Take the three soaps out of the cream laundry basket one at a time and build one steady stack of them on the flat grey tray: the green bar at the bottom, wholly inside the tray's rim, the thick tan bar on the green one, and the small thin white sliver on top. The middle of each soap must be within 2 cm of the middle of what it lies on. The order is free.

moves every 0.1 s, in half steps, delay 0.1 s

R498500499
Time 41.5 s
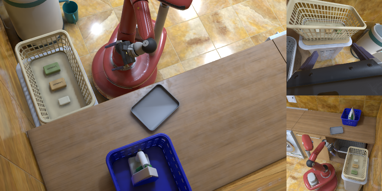C570 R499922450418557494468463587110e531897539

R488498500499500497500
R474496500498500496500
R452492500497498493500
R432488499494500491496
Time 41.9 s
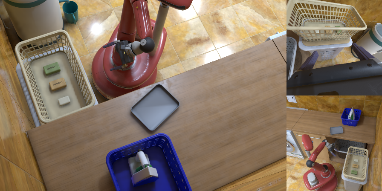C570 R495921450419559493467465588110e530897540

R411484497491500492500
R398482499489500495493
R393484500488500497500
R390488501487500499492
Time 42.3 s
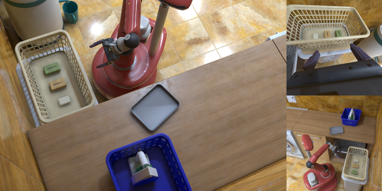C570 R475918450422562489465473590099e528898542

R390494501487500499500
R390498498487500501493
R391506496487500501500
R391516496488502504500
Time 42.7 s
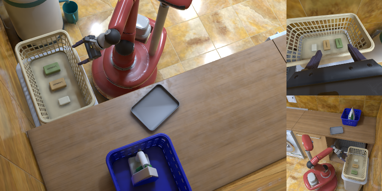C570 R452917450423561483466482592084e526897540

R395528497488502500500
R400540497490500493500
R412552500494498484500
R428562504497498475500
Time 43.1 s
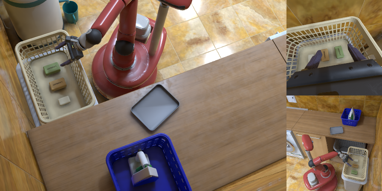C570 R431925450426564480466490593084e523894535

R446568506501496465500
R461570508505496463500
R473572509507496464500
R480576509507498467500
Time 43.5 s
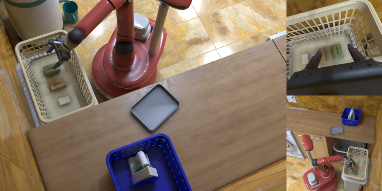C570 R422940452445581480462497592084e515892526

R486572507506498473500
R492568505505500482500
R498554503502500489500
R501542503502502494500
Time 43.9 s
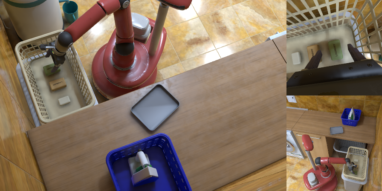C570 R420954453458589483461499592084e512890518

R501524503
hold
hold
hold
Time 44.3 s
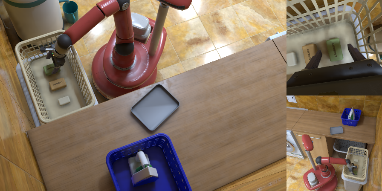C570 R420957453459589483462500592084e511890517

R500500500
R498514499
R499528497500498500500
R499538497
R499540497
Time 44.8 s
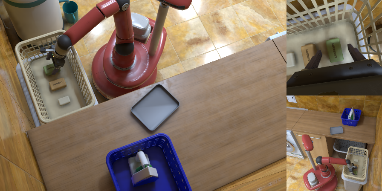C570 R420961453459589483461500592084e511890515

R499536497
R501526498
R500514500
hold
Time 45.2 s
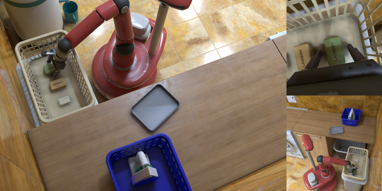C570 R420968452459589483461500592084e511889512

hold
R502498501500498500460
R502498501500498500460
R500498500498500499460
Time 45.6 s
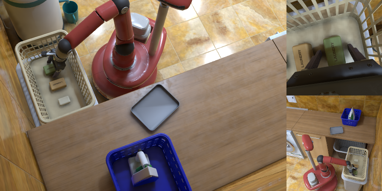C570 R420968453459589482460500592077e511890512

R500500500500502500468
R499500502500500500500
hold
hold
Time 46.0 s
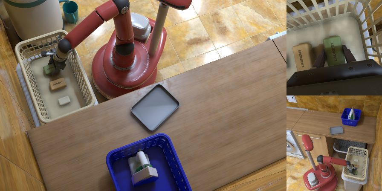C570 R420968453459590482460500592052e511890512

hold
R502496501
R502482501e497484505
R500464500e496466502
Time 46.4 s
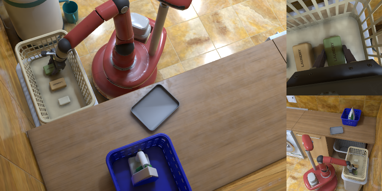C570 R420967453459590482460500592052e511889513

R500450500e498454503
R500446500e500456504
R500450500e501458503
R500462500e499458497
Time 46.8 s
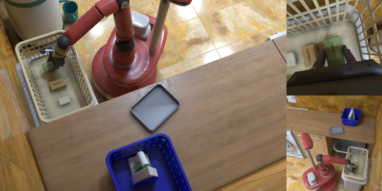C570 R420957453459590482460500592052e511880513

R502480501e499470494
hold
hold
hold
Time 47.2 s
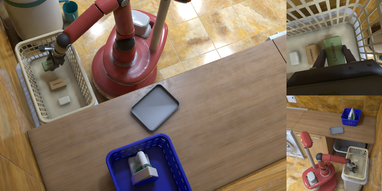C570 R420955453459590482460500592052e511876513

hold
R503482492497500505500
R507466481496498509500
R516446468494496517500
R524430456489494524500
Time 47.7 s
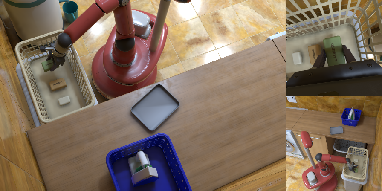C570 R421950450455587480459500591052e512876517

R538418448484492528500
R548414443484490528500
R558416443484488528500
R567422443485484526500
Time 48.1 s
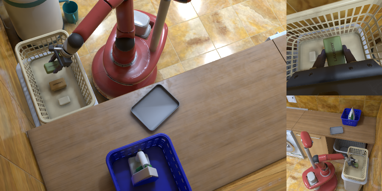C570 R428936440442576471455500589052e516877524

R575428446486482522500
R580432449488482518500
R584438452491482513500
R586442451495480508500
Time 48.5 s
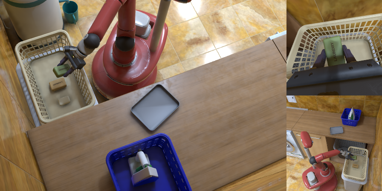C570 R445918428435561455443500582052e520880533

R591444451496480502500
R591446454497480501500
R593450455500480500500
R593452455501480498500
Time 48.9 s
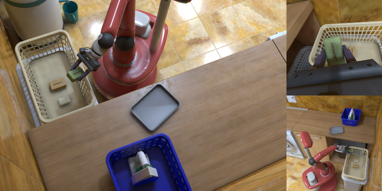C570 R462908419439558446434500575052e519880534

R594452454501480498500
R594450454500478500500
R596450455499478502500
R596452455496478502500
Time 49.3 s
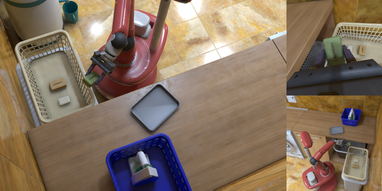C570 R484897408449559437422500563052e517879529

R596454455493480503500
R596454455493480503500
R597458453497480501500
R597462453501478498500
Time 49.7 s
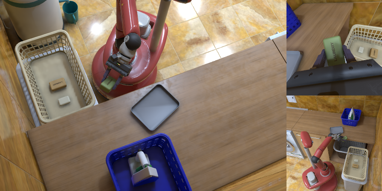C570 R505887398458556429414500551052e518877522

R599466454507478497500
R600470455510480495500
R599476454520480491500
R598484456527480491500
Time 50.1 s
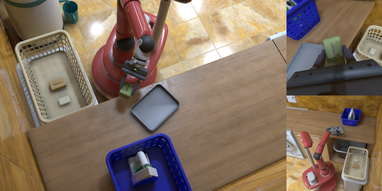C570 R526881388470562427407500537052e521874507

R590492460531482489500
R582500465533484490500
R572510470533486490500
R564520475531486492500
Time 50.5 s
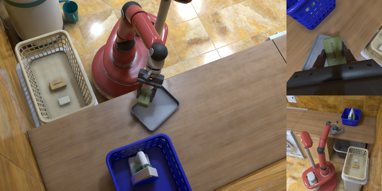C570 R544880379484579440403499525052e528876484

R550530482526490493500
R536538488519492496500
R520536494513496499500
R507530500506498499500
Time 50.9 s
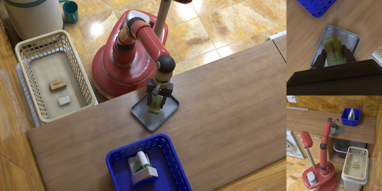C570 R554887375491589454402500518052e532880472

R502518501
R498504503501500498500
hold
hold
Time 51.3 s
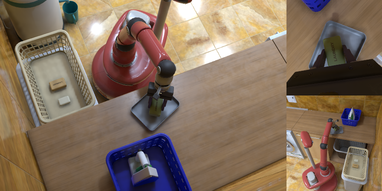C570 R555891375492590456402500518052e532879472

hold
hold
R500496504
hold
hold
R498496503
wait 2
R500500504
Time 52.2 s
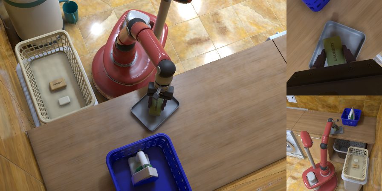C570 R555890375492590456402500518052e532879473

R500504504
R498508506
R498508506
R500508507
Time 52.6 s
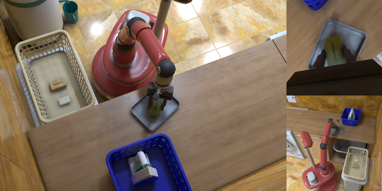C570 R555892376492590456402500518052e531879474

R501508506
R501510506
R498510506497498501500
R498508506
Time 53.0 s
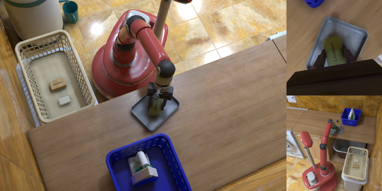C570 R555895376492589456402500518052e530878477

R498506506
R500510504
R500510504
R499508502
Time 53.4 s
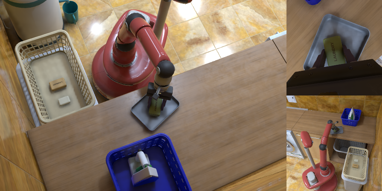C570 R555897377492589455401500517052e530877479

R499498502
hold
hold
hold
hold
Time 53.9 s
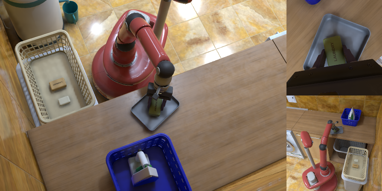C570 R555897377492589456402500517052e530878478

hold
R499498502500500500528
hold
hold
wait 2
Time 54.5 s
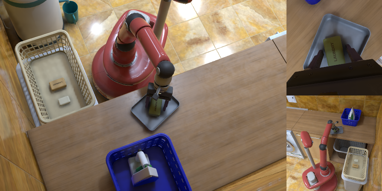C570 R555897377492589456402500517080e530878478

hold
R498494503
R498480506
R496464509494502501500
R486446515486504503500
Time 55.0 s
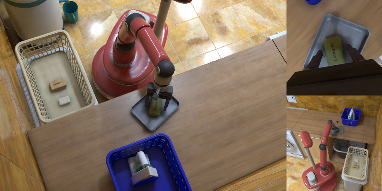C570 R555894377492589455402500517080e530878478

R471436519476508504500
R458442521468510505500
R448458521466512509500
R443474523466514509500
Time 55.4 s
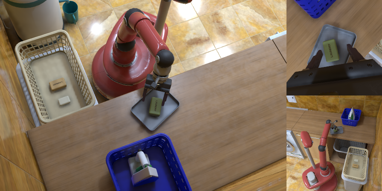C570 R548883381486579441403500523080e526875490

R434484524466516509500
R419492529467518510500
R408500536469520511500
R400510540477522509500
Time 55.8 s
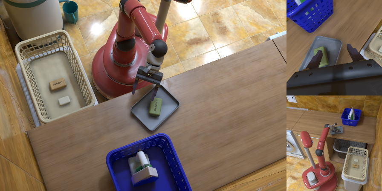C570 R536881385475564428406500533080e522874504

R395518544487522506503
R393526545497522501500
R395532544503522499500
R396536543507522497500
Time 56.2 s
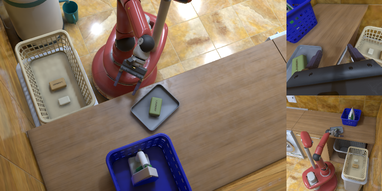C570 R512885395459555427413500549083e518876521

R396540543507522497500
R397542541505522496500
R399544539504522498500
R399548535503522499500
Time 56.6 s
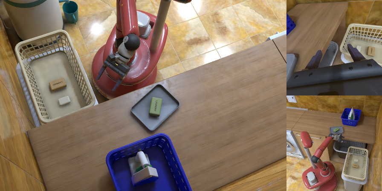C570 R491894404450558436422500562083e518878527

R398550532500522500500
R398552532499522502500
R401554531499522502500
R404558531500522500500
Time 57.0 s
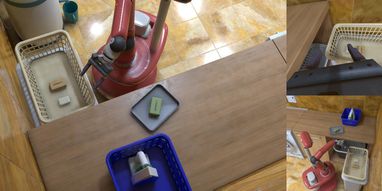C570 R470904411440558445432500573083e520878528

R408562531502522497500
R412566534505522492500
R415570536510520485500
R420576536514520478500
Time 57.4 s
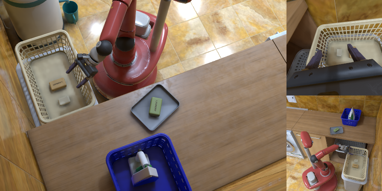C570 R451918418435562456445500583083e520877523

R427576536517518473500
R437580538518516471500
R446582536518514469500
R456588531515512469500
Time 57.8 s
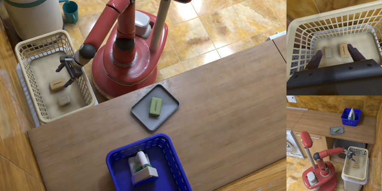C570 R438932424443576470454500589083e518875515

R465588525512508474500
R476580518509506482500
R487566513505504489500
R496550507502502494500
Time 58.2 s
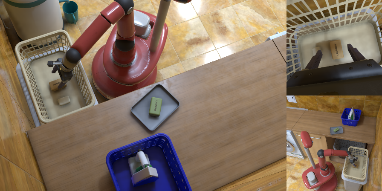C570 R430952430457589482460499592083e515875497

R498534506
R499516502
hold
hold
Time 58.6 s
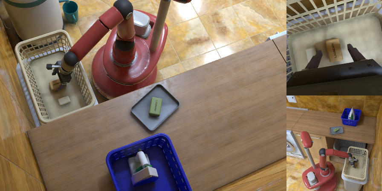C570 R430959430459589483461500592083e515875495

hold
hold
R502500501
R503500499
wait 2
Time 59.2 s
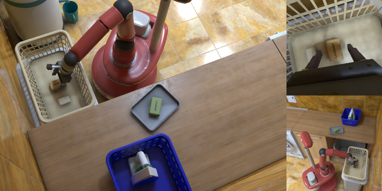C570 R430959430459589482461500592083e515875495

R499500502
R499512502
R500524500
R500534500501500498500
R500536500
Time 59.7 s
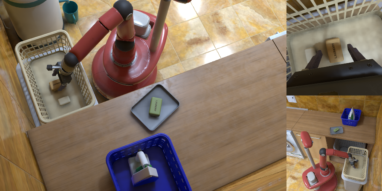C570 R430962430459589483461500592083e514875492

R499532502
R502524501
hold
hold
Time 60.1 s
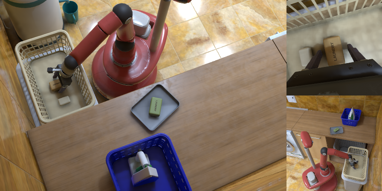C570 R430968430459590483461500592083e514876489

R499498502
R499500502500500500460
R499500502500500500460
R502500501500500500460
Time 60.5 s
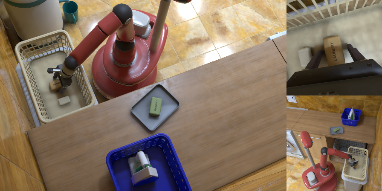C570 R430968430459590483461500592068e514876488

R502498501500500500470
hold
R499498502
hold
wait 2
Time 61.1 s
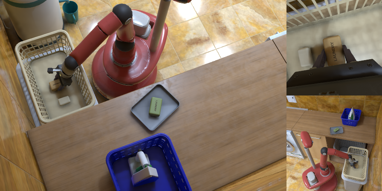C570 R430968430459590483461500592052e514876488

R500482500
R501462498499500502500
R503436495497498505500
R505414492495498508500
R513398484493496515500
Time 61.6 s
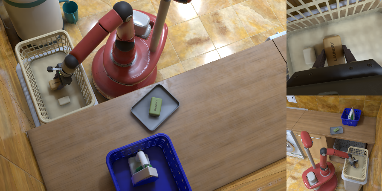C570 R430962429458589482460500592053e515875493

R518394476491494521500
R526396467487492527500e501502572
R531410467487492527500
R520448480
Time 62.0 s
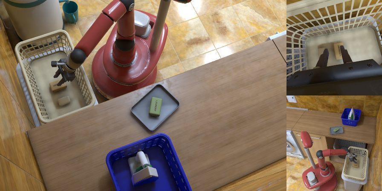C570 R435938423445579473456500590038e516875511

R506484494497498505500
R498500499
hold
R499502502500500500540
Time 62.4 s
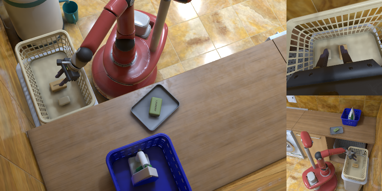C570 R436933422442576470455500589038e516875512

R497514505502502497540
R493528510503502492540
R489548514506502487527
R485564519508504484500
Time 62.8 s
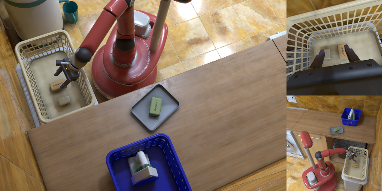C570 R435938423444578472455500590079e516875509

R483570520509506482500
R484564521509506482500
R486554517507504485500
R489546514505502489500
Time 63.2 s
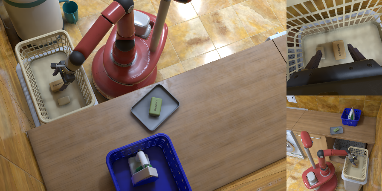C570 R432952426454586479459500591084e515875499

R492536512504502491500
R495524508503502492500
R497512505
R498502503
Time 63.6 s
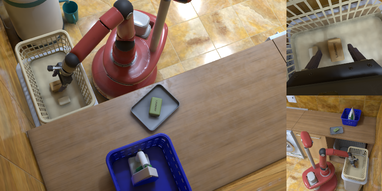C570 R430959428459589482460500592084e515875493

hold
hold
R500512500
R502526501
